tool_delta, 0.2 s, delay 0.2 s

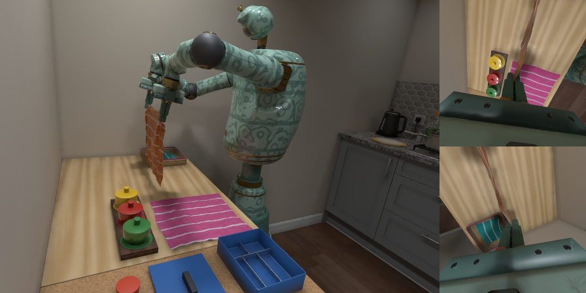R -320 201 1236, -20 97 -12, -90 -23 -37, 2. L -202 205 1002, -19 98 -5, 88 19 43, 2. Base. Camera 537, 3 28 96, 99 -10 0

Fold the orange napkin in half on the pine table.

R499498501502498497498 L499501500497496505499 B500500500
